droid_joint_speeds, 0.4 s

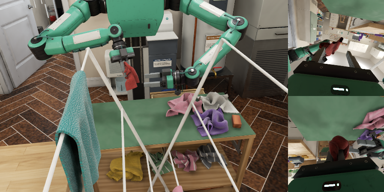R joints 63 39 -79 132 -145 87 71, 504 -78 1045, 58 19 -79, -30 95 1, 10. L joints 70 40 -101 92 1 43 62, 541 11 1023, -15 -99 -8, 99 -14 -2, 73. Torso joints 741. Base. Camera 1498 -81 1531, -85 7 -53, 10 99 -4

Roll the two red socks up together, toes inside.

[0.06, -0.27, -0.11, -0.04, -0.10, 0.57, 0.69, 0.95, -0.01, 0.01, 0.00, 0.01, -0.01, 0.00, -0.03, 0.41, -0.003, 0.000, 0.000, 0.000]
